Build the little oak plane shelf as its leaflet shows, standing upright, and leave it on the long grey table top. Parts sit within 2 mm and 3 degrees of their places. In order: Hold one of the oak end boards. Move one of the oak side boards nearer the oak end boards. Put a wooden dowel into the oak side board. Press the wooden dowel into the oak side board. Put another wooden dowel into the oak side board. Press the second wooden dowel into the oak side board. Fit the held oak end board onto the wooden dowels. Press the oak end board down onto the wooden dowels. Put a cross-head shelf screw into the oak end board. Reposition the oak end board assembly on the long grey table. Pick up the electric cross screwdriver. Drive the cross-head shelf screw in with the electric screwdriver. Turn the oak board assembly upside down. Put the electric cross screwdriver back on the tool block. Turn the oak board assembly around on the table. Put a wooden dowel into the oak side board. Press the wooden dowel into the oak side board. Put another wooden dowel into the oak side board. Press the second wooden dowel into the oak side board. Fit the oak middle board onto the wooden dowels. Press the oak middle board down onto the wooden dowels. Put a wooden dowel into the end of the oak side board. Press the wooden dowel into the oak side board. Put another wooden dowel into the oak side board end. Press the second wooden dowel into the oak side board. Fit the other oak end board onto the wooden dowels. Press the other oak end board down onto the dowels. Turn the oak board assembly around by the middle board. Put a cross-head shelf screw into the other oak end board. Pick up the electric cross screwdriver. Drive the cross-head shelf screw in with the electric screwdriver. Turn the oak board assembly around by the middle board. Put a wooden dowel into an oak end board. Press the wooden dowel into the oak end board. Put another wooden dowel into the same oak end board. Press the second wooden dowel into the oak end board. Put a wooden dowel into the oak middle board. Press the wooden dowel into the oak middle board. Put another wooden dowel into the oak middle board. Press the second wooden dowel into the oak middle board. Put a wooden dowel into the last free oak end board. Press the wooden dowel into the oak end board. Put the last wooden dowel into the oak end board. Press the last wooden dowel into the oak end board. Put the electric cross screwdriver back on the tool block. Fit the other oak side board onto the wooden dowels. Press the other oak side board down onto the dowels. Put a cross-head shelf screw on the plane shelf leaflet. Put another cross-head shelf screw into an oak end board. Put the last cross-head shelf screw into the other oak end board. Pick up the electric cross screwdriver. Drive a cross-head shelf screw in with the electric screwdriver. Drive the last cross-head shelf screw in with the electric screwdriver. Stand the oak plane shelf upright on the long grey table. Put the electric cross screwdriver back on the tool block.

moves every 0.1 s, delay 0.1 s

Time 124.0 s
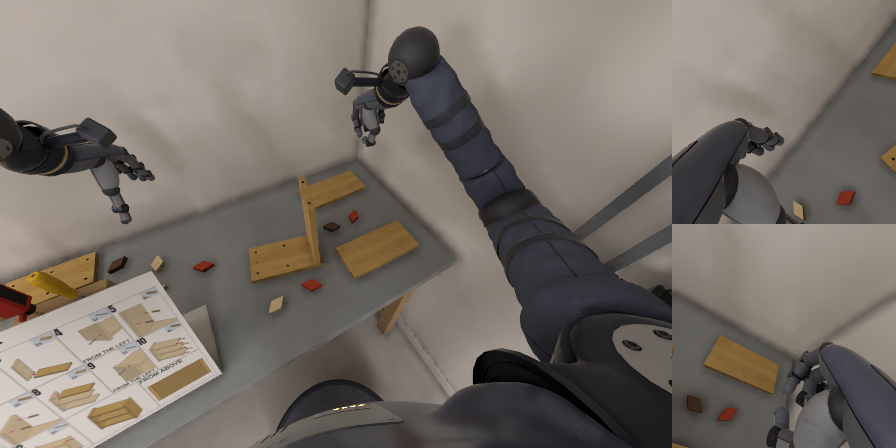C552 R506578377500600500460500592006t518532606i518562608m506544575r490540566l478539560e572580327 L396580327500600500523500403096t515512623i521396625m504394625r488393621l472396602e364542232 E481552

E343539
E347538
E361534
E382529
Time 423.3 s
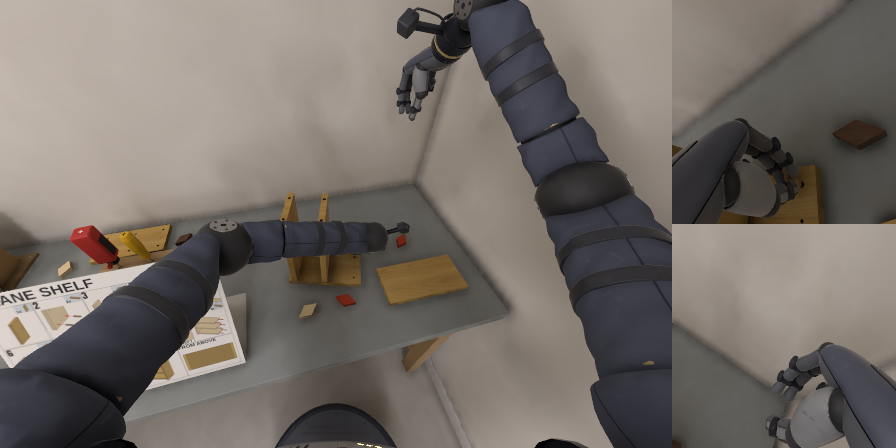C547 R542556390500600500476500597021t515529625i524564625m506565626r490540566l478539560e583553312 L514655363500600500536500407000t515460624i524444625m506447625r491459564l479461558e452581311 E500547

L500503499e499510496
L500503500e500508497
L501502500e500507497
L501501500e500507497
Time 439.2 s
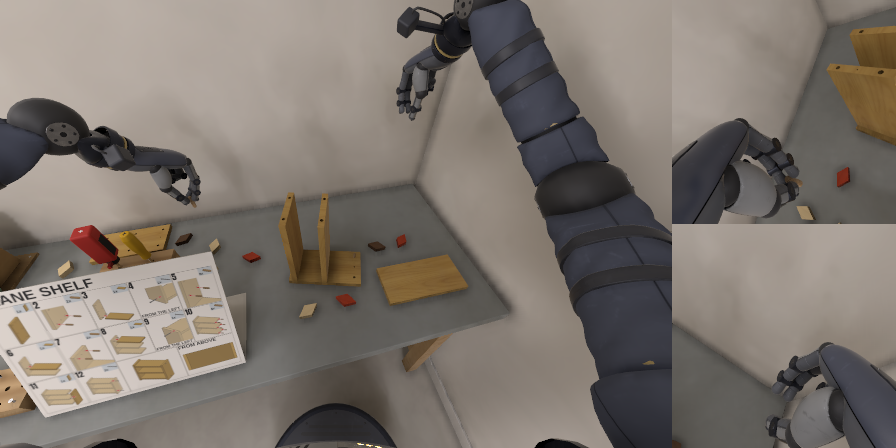C547 R542556390500600500476500597021t515529625i524564625m506565626r490540566l478539560e583553312 L421586351500600500450500413000t515461625i524445625m506447625r490460563l478461557e366545261 E500547

L551496515501498500500
L552496514
L552496512500498500500
L552497511500498500500e528487535
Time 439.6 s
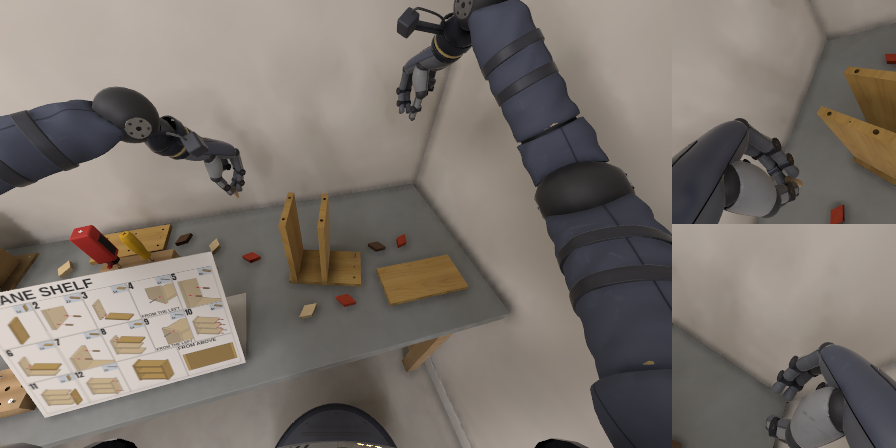C547 R542556390500600500476500597021t515529625i524564625m506565626r490540566l478539560e583553312 L444584357500600500452500412000t515461625i524445625m506447625r490460563l478461557e374540277 E500547

L553498510500497500500e530487533
L554498507500497500500e533488532
L554499505501497499500e536489530
L553500504501496500500
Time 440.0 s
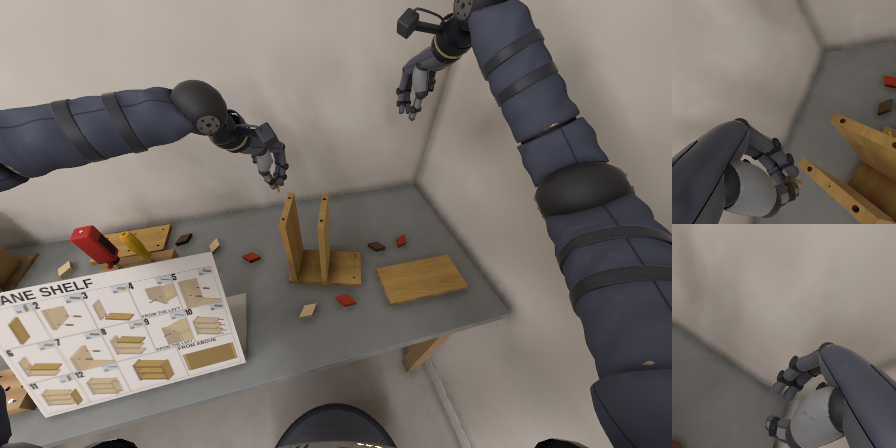C547 R542556390500600500476500597021t515529625i524564625m506565626r490540566l478539560e583553311 L468584361500600499456499410000t515461625i524445625m506447625r490460563l478461557e388535293 E500547

L553500502500495500500
L554502502500495500500
L553506501501495500500
L551514498501493500500e545498519
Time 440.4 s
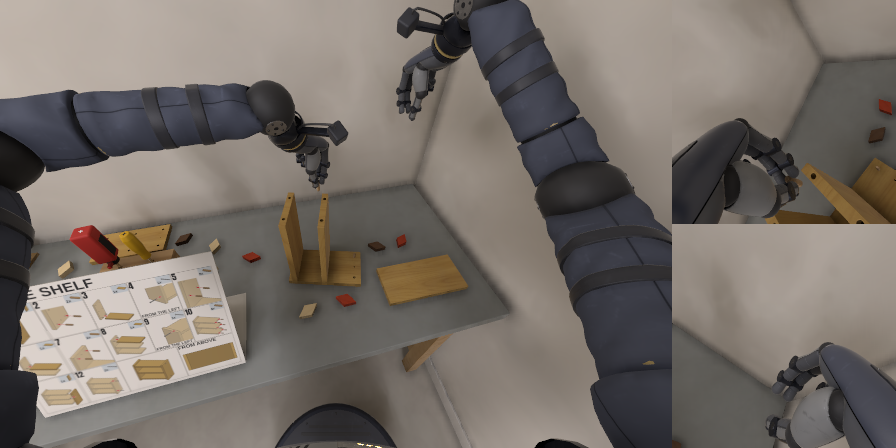C547 R542556390500600500476500597021t515529625i524564625m506565626r490540566l478539560e583553312 L492585362500600500463499407000t515461625i524445625m506447625r490460563l478461557e406532305 E500547

L547522495500491500500e546503517
L540531493500489499500e542509514
L533539490501488499500
L523545488501489500500
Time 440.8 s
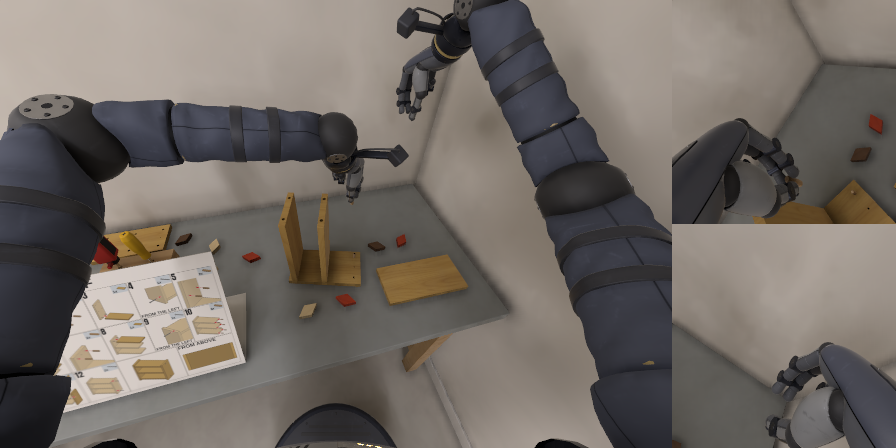C547 R542556390500600500476500597021t515529625i524564625m506565626r490540566l478539560e583553312 L511596360500600499477500403000t515461625i524445625m506447625r490460563l478461557e426533313 E500547

L512549486500489500500
L503551485500490500500e516524505
L499551484501490500500e511523503
L497551484500490500500
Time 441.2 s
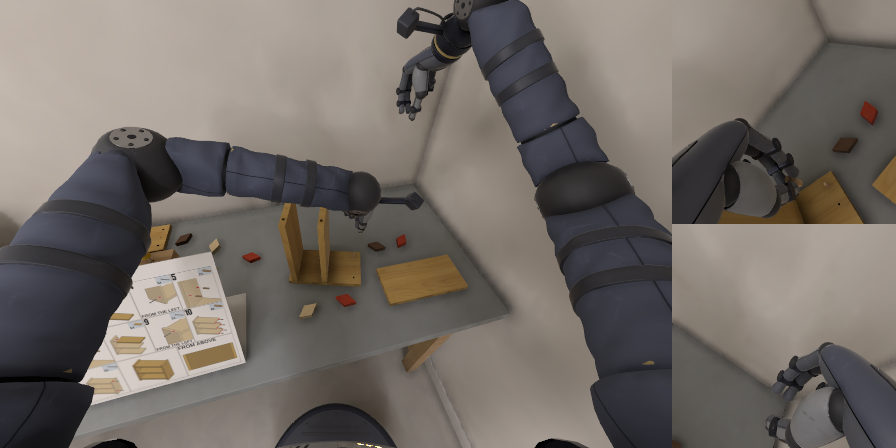C547 R542556390500600500476500597021t515529625i524564625m506565626r490540566l478539560e583553311 L516618354500600500493500400000t515461625i524445625m506447625r490460563l478461557e437544316 E500547

L497551484500491500500
L496551484500491500500e512531500
Re502497499 L497550484500491500500e512532498
L498544488500492500500e512529497
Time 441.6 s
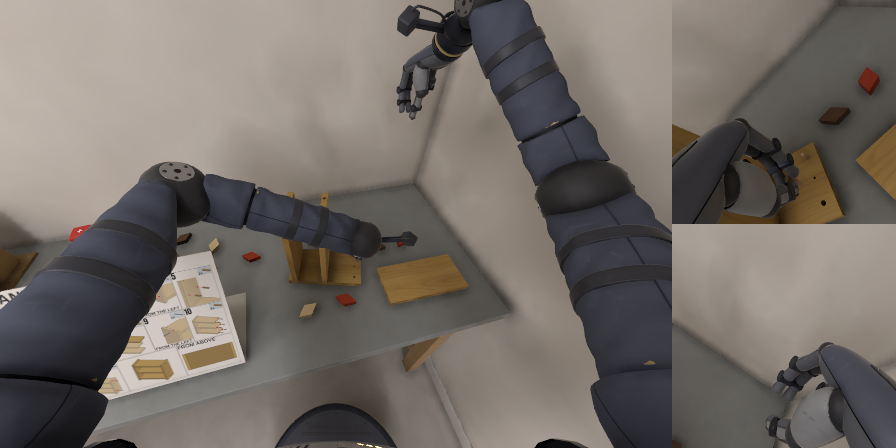C547 R542556390500600500476500597021t515529625i524564625m506565626r490540566l478539560e583553312 L514640347500600500507500400000t515461625i524445625m506447625r490460563l478461557e442556316 E500547

L499536492500495500500
L499520496
L499506499
hold
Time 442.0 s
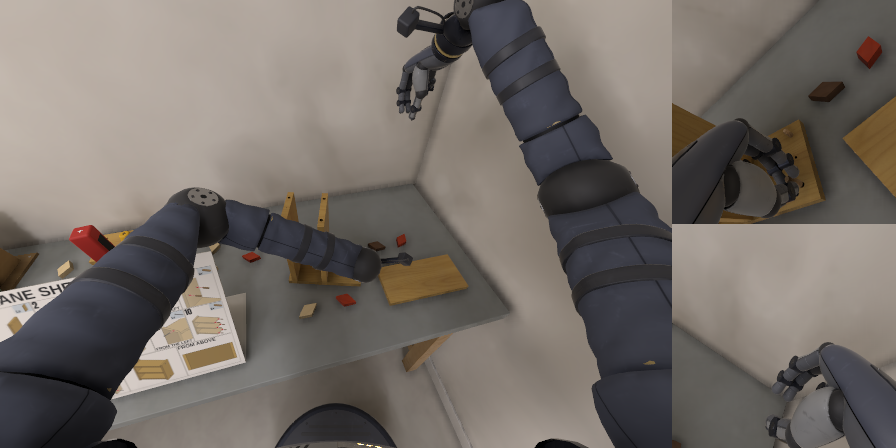C547 R542556390500600500476500597021t515529625i524564625m506565626r490540566l478539560e584553311 L514653344500600500513500401000t515461625i524445625m506447625r490460563l478461557e446567315 E500547

hold
L499501500
L499503501e496508498
hold
L499501500
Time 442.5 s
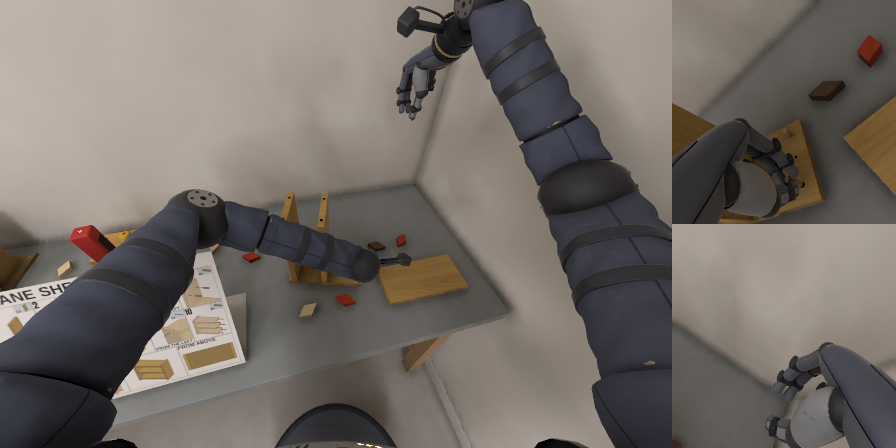C547 R542556390500600500476500597021t515529625i524564625m506565626r490540566l478539560e584553311 L514654344500600500513500401000t515461625i524445625m506447625r490460563l478461557e445569315 E500547

hold
hold
L500501500
L500503500
L500503500
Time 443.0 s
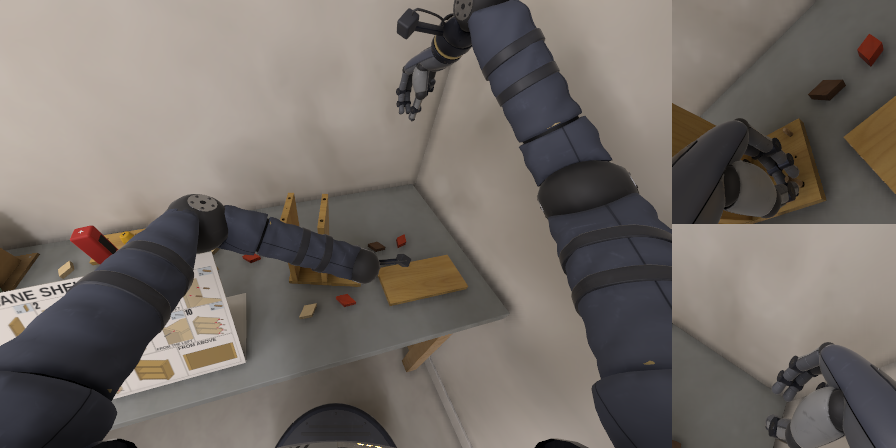C547 R542556390500600500476500597021t515529625i524564625m506565626r490540566l478539560e584553311 L513655344500600500513500401000t515461625i524445625m506447625r490460563l478461557e444570315 E500547

L500503500
hold
L501501499
L501501499
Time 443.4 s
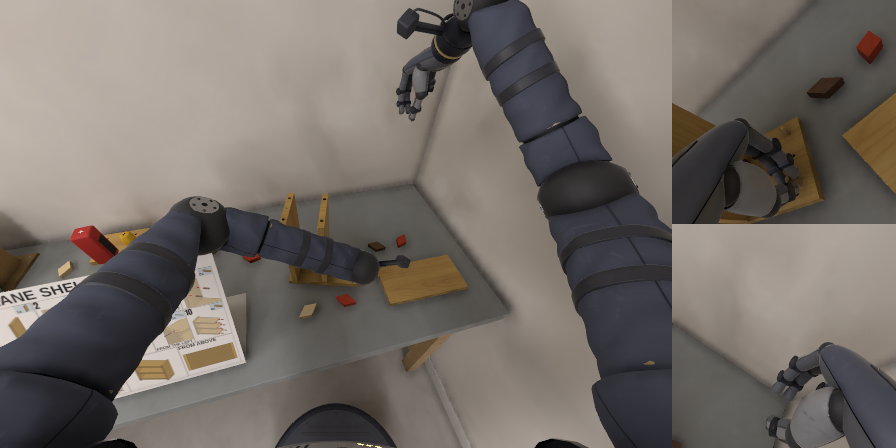C547 R542556390500600500476500597021t515529625i524564625m506565626r490540566l478539560e584553311 L513656344500600500513500401000t515461625i524445625m506447625r490460563l478461557e445571314 E500547

L501502500
L500502500
hold
hold
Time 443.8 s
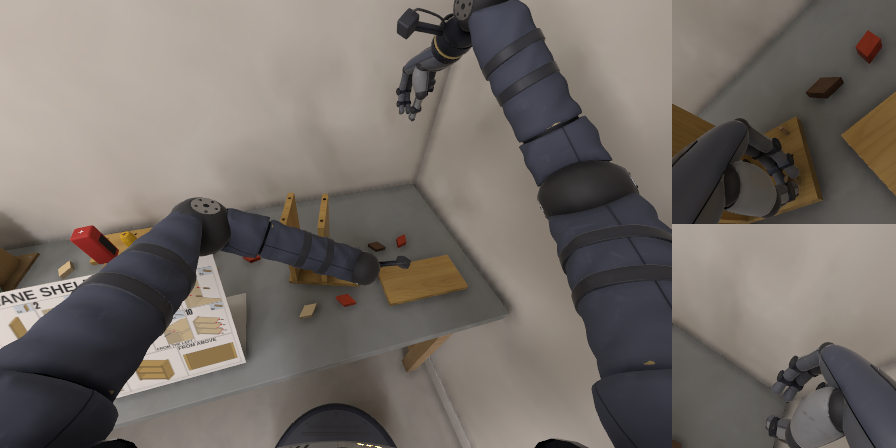C547 R542556390500600500476500597021t515529625i524564625m506565626r490540566l478539560e584553311 L514656345500600500513500401000t515461625i524446625m506448625r490460563l478461557e445571314 E500547

hold
hold
Lt500499500i500501500
Lt500501500i500501500
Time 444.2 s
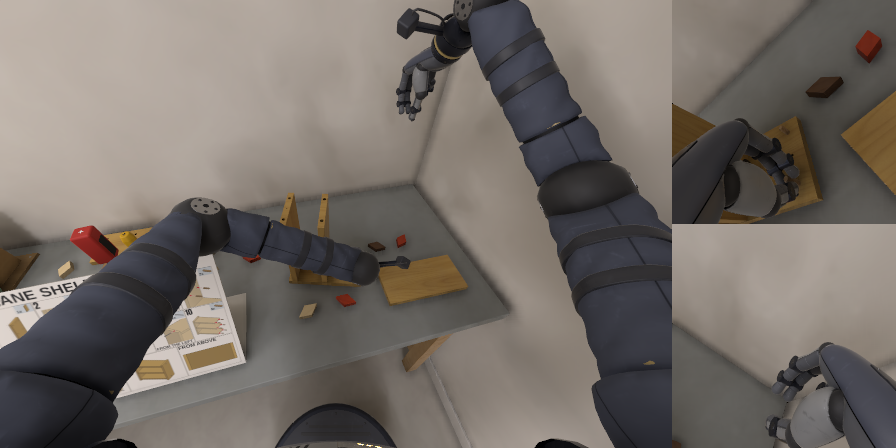C547 R542556390500600500476500597021t515529625i524564625m506565626r490540566l478539560e584553311 L514657344500600500513500401000t515461625i524446625m506448625r490460563l478461557e445571314 E500547

Lt500502500i500498500m500498500
Lt500503500i500497500m500497500
Lt500504500i500495500m500495500
Lt500506500i500493500m500491500r500500501l500500501
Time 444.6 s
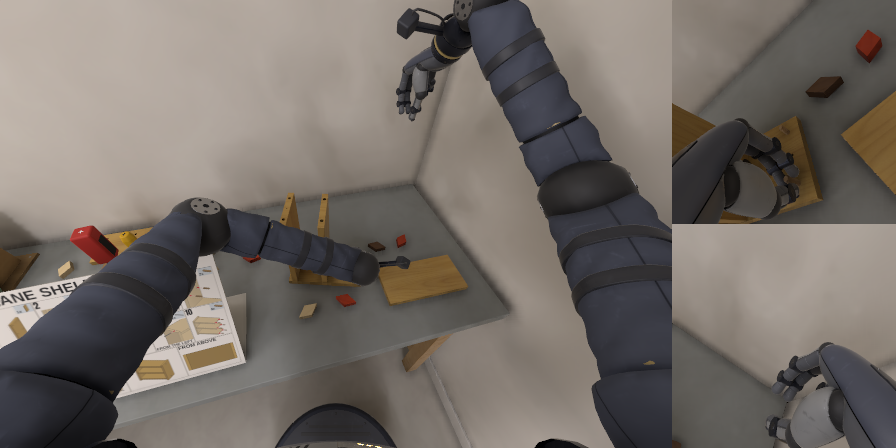C547 R542556390500600500476500597021t515529625i524564625m506565626r490540566l478539560e584553311 L514657344500600500513500401003t515463625i524444625m506446625r490460563l478461557e445571314 E500547

Lt500504500i500496500m500493500r500500502
Li500498500l501500502
hold
Li500499500r500500501
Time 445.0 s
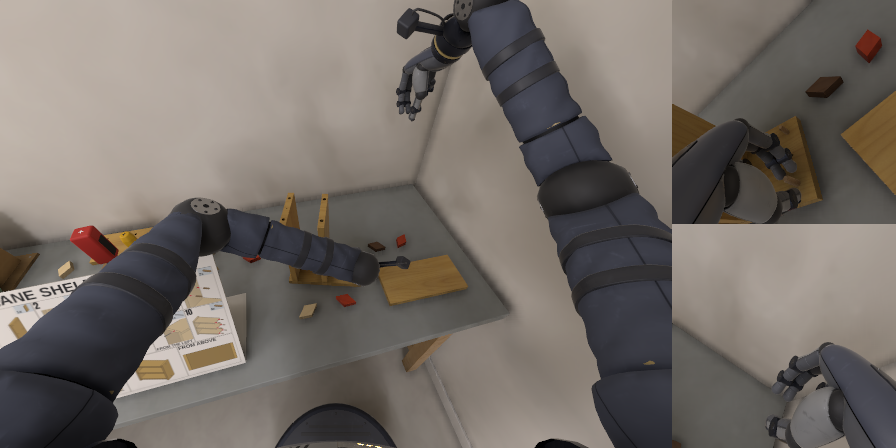C547 R542556390500600500476500597021t515529625i524564625m506565626r490540566l478539560e584553311 L514657344500600500513500401015t515468625i524439625m506438625r490460565l479461559e445571314 E500547

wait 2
L500492503
L499485507
L498491510
L498502510
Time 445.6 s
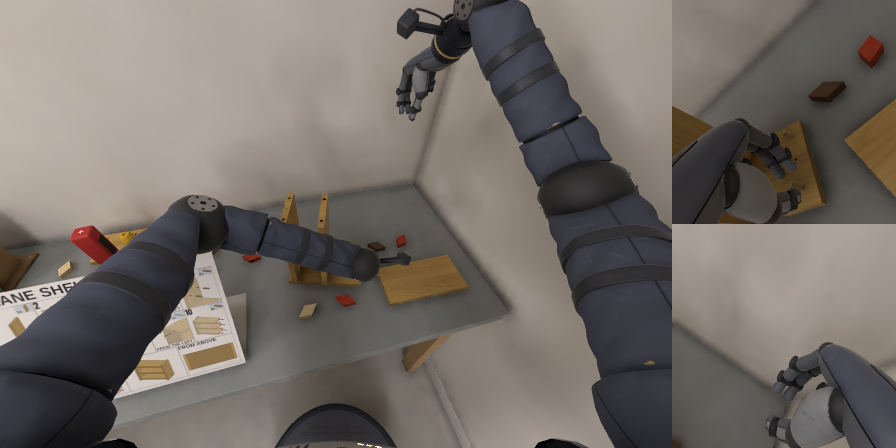C547 R542556390500600500476500597021t515529625i524564625m506565626r490540566l478539560e584553311 L513654346500600500513500401016t515469625i524438625m506438625r490460566l479461560e444570315 E500547

L499509506
L499511503
L499513502t501498499e504505499
L499515502
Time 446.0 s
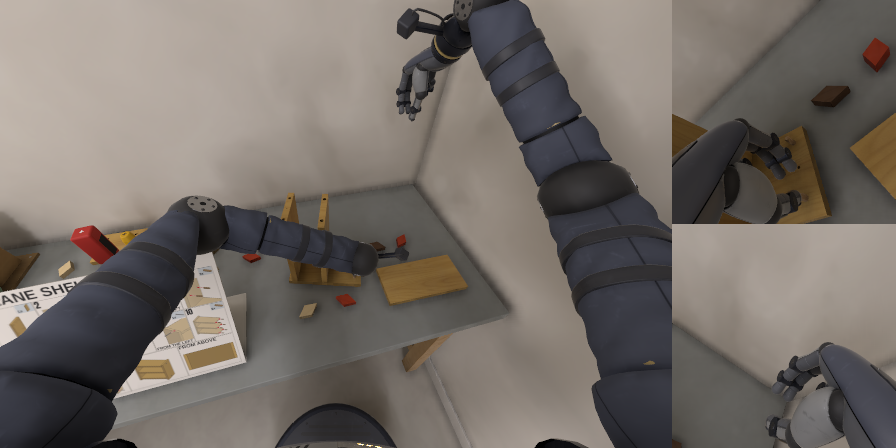C547 R542556390500600500476500597021t515529625i524564625m506565626r490540566l478539560e584553312 L513655349500600500513500401018t514471625i524438625m506438625r490460566l479461560e445571315 E500547

L498514503t502497499
Lt503494499
hold
hold
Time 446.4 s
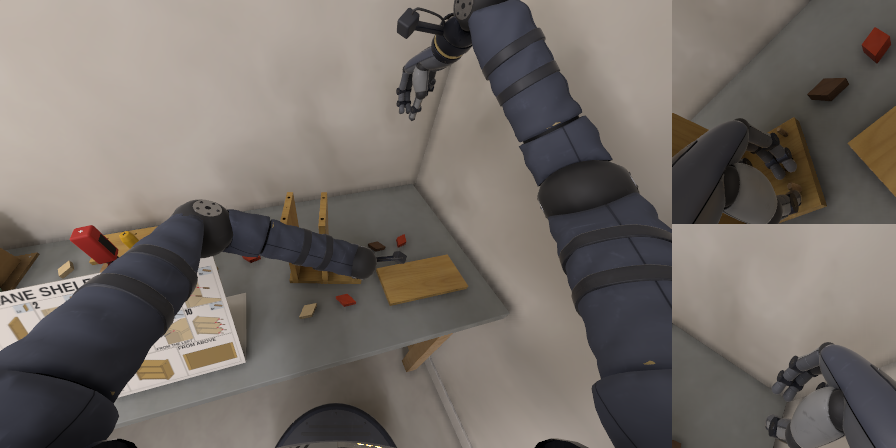C547 R542556390500600500476500597021t515529625i524564625m506565626r490540566l478539560e584553311 L513659349500600499513499401018t514471624i524438625m506438625r490460566l479461560e445572314 E500547

Lt502495499
Lt502495500
hold
hold
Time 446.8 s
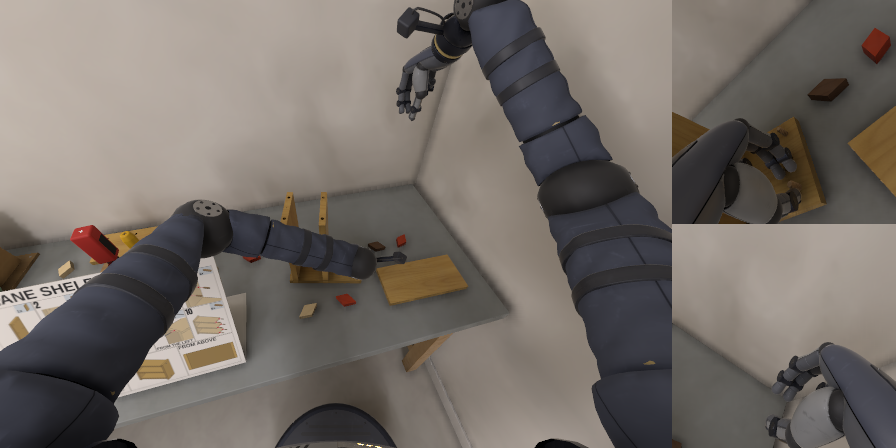C547 R542556390500600500476500597021t515529625i524564625m506565626r490540566l478539560e584553312 L513659349500600500513500401016t515469624i524438625m506438625r490460566l479461560e446572314 E500547

L500489500
L500479499
L500476499
L500478499t499501499e497485503
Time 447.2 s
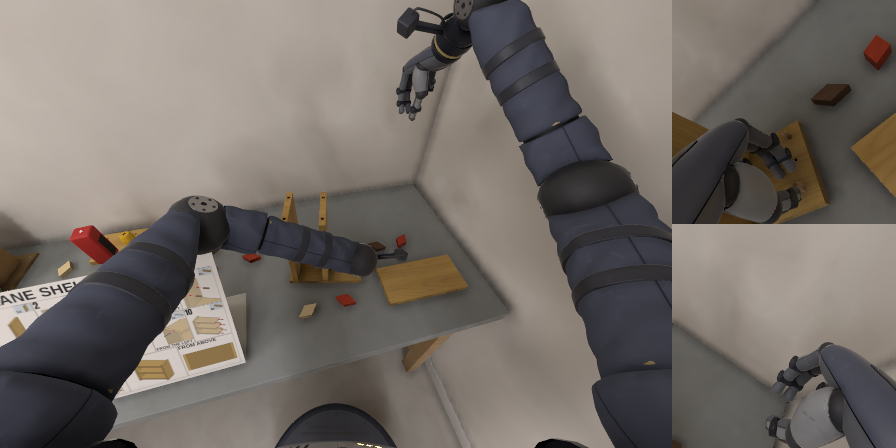C547 R542556390500600500476500597021t515529625i524564625m506565626r490540566l478539560e584553311 L513654349500600500513500401013t516466624i524438625m506438625r490460566l479461560e444570315 E500547

L499487499t499503500
hold
hold
hold
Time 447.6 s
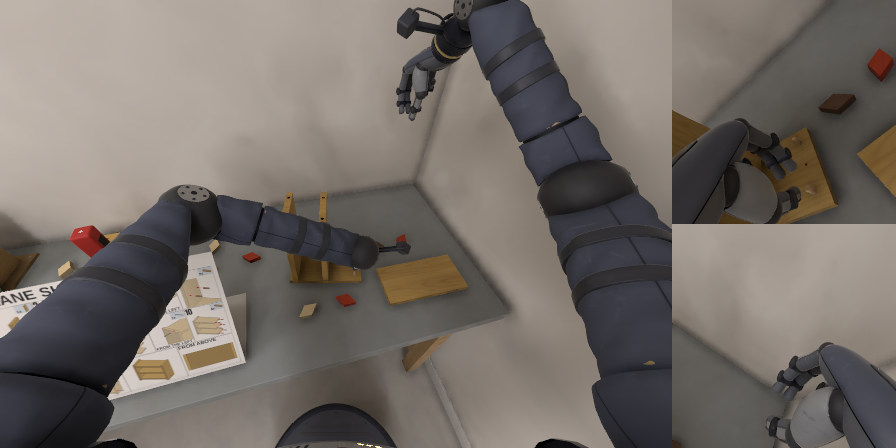C547 R542556390500600500476500597021t515529625i524564625m506565626r490540566l478539560e584553311 L513648349500600500513500401015t516468624i524438625m506438625r490460566l479461560e443566315 E500547

L501507504
L502514508
L502515507
L501512504
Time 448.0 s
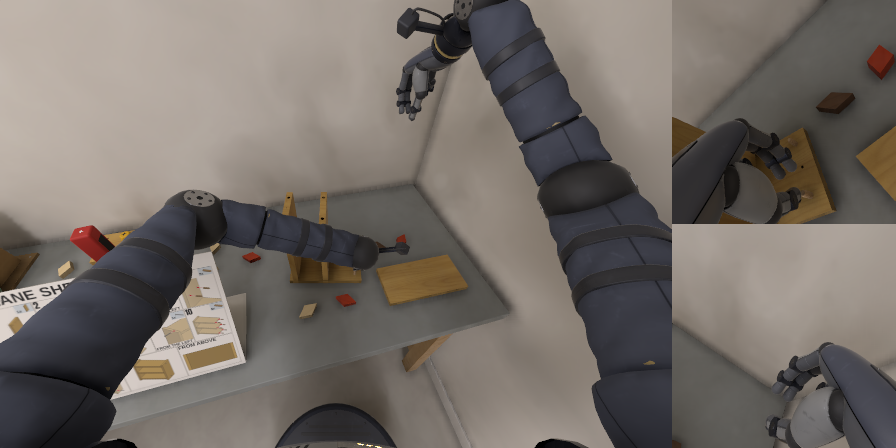C547 R542556390500600500476500597021t515529625i524564625m506565626r490540566l478539560e584553311 L513652351500600500513500401015t516468624i524438625m506438625r490460566l479461560e444568315 E500547

L500511502
L500511501
L499513501
L498517501
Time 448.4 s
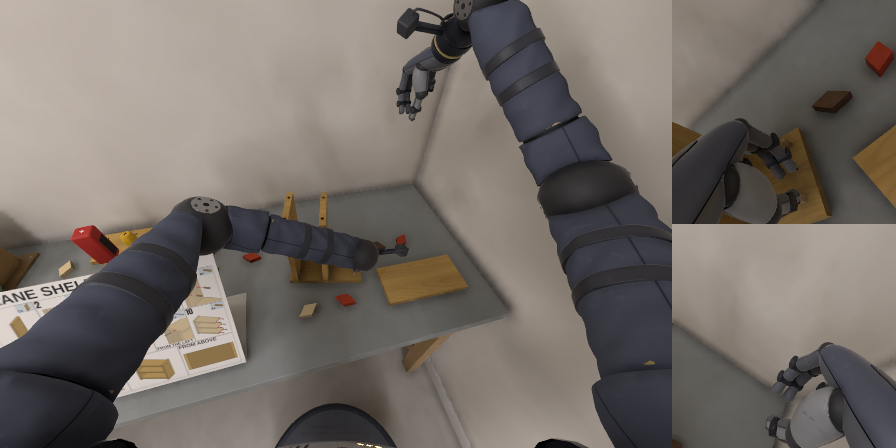C547 R542556391500600501476499597021t515529625i524564625m506565626r490540566l478539560e584553312 L514655353500600500513500401016t514469624i524438625m506438625r490460566l479461560e446571315 E500547

L498517502e505505499
Le504505499
Lt504500501
hold
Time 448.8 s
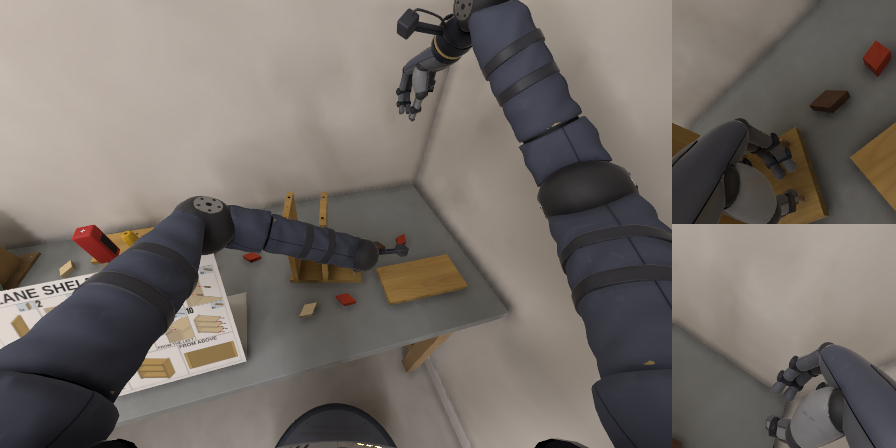C547 R542556391500600501476499597021t515529625i524564625m506565626r490540566l478539560e584553313 L515656353500600500513499401016t512469623i524438625m506438625r490460566l479461560e447571316 E500547

Lt505500501
Lt505500502
Lt506500502
Re492508502
Re486514504 Lt507500501
Re483514505
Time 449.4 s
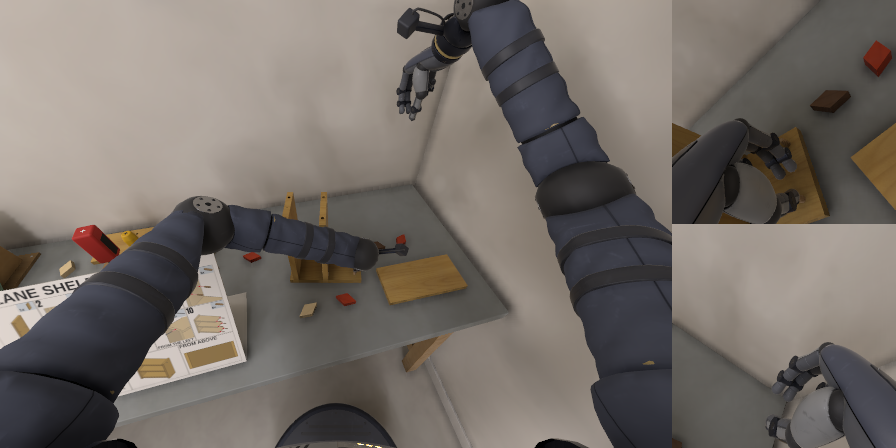C547 R542556391500600501476499597021t515529625i524564625m506565626r490540566l478539560e583555313 L514656353500600499513499401016t513469624i524438625m506438625r490460566l479461560e447571316 E500547

Re480514505 Lt507499501
Re479514504 Lt507499501
Re478512504 Lt507499501
Re476510504 Lt508499501
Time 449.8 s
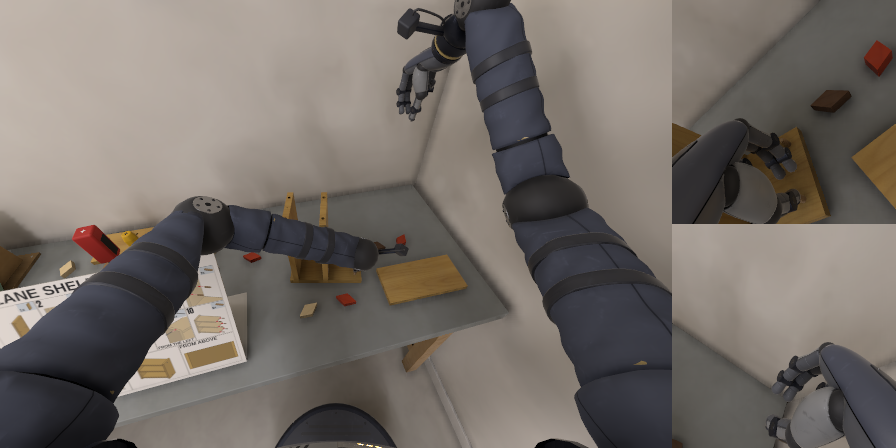C547 R542556391500600501476499597021t515529625i524564625m506565626r490540566l478539560e575561315 L514656353500600499513499401016t514469625i524438625m506438625r490460566l479461560e447571316 E500547

Re480508502
hold
hold
L498517502501499501500t508499500
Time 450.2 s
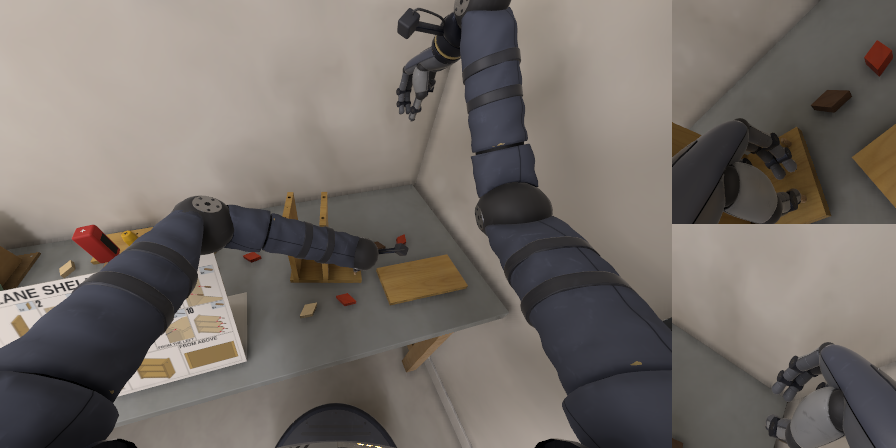C547 R542556391500600501476499597021t515529625i524564625m506565626r490540566l478539560e567564316 L514655353501600499513499401016t514469625i524438625m506438625r490460566l479461560e447571316 E500547

hold
hold
hold
Rt500499500i500502501 Lt508498500
Rt499487502i501517501m500508501r500500503
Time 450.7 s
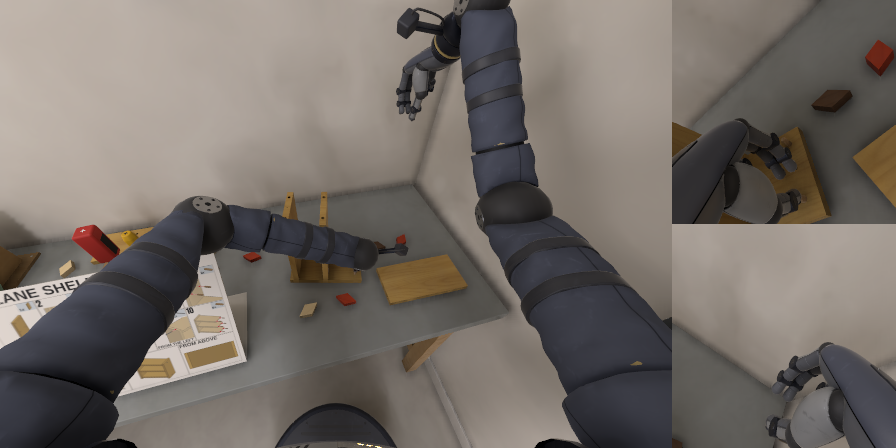C547 R542556391500600501476499597021t515529625i524564625m506565626r490540566l478539560e567564316 L514655353500600499513499401016t515469624i524438625m506438625r490460566l479461560e447571316 E500547

Rt499465499i500540496m500529499r499505523l501498509 Lt508498500
Rt499448489i499554486m499548492r495535546l498514536
Rt500450481i496545482m498549485r494577538l493554542 L499516502
Ri497526485m498536484r495582513l489583514
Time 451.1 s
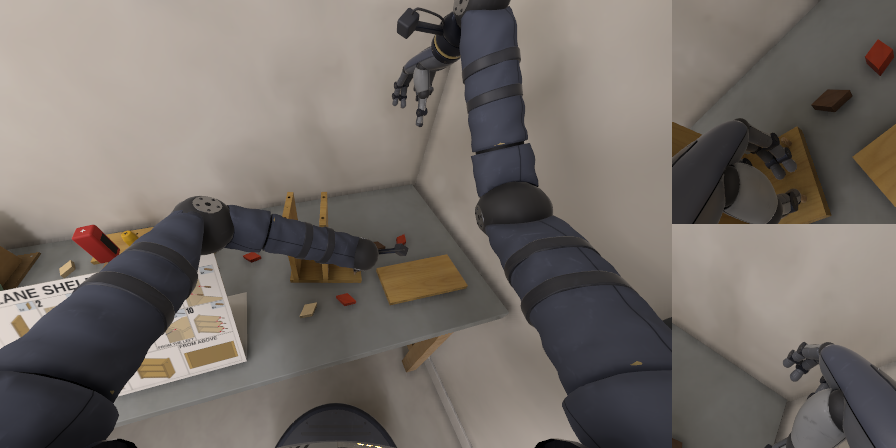C547 R542556391500600501476499597096t514486621i524613618m506603622r487558606l478543586e567564316 L514656353500600499513499401016t515469624i524438625m506438625r490460566l479461560e447571316 E500547

Rt501487490m499519489r501549494l491566491 Lt509497500
Rt501496495r504519491l498534480
Rr503508495l501511489 Lt509497501
R502508503 L499511501t509500501i500498500m500498500
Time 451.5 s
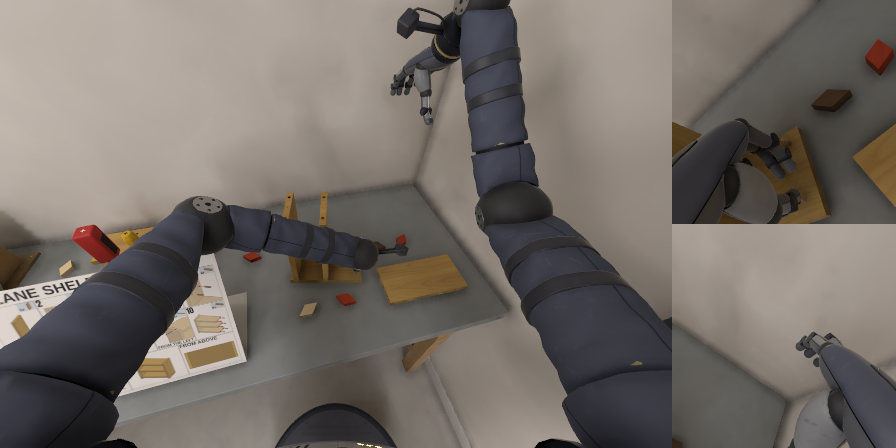C547 R542555391500600501476499597096t515464606i521629607m504630608r487627607l469622587e567564316 L514656353500600499513499401016t515469624i524438625m506438625r490460566l479461560e447571316 E500547

R505522497e513518495 L499497499
R507536491e519532490 L500485492501502500500m500498500
R509543485 L501477475501507500500t500502500
R508544479 L500476459501511500500t494502499
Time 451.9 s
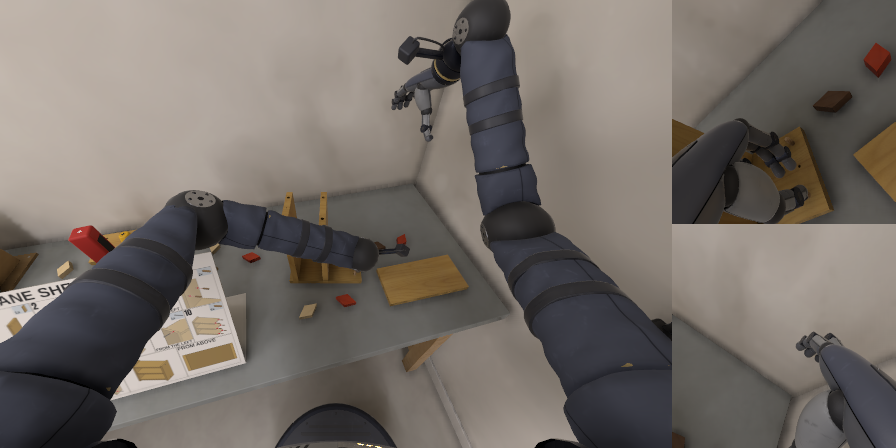C547 R544566386500600500476500597096t515464606i521630607m504630608r487631605l469625584e571572311 L514651348500600499511499401018t523469625i524436625m506436625r490460566l479461560e444568314 E500547

R506544477 L499478453501513500500t493502499e487484502
R507546479499500500500 L497481454500514500500t495501500e489481502
R509548482 L493483455499515500500e483489500
R509548483 L485485460499515501500e472500497
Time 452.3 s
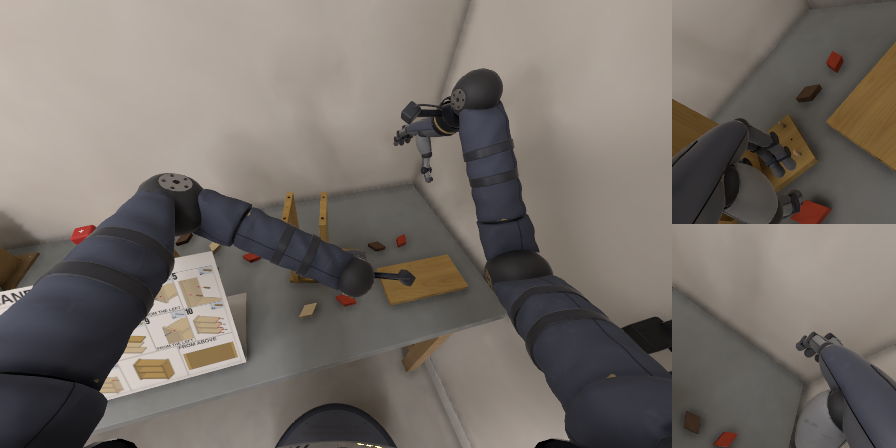C547 R547586378500600500476500597096t515464606i521630607m504630608r487631605l469625584e578590304 L513642329500600501490501400021t516471624i524436625m506435625r490460566l479461560e439561316 E500547

R508547481 L470488469499514501500t499500500
R506546480 L458492479500512500500
R506546480 L452496490500510499500
R507544481 L453499497499508500500e447485482
